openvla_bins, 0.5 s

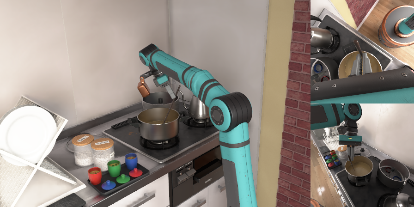R 84 -39 1700, 48 81 33, 1 37 -93, 5. Camera 1711, -5 -93 -37

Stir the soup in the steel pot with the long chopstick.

149 112 170 128 128 128 0
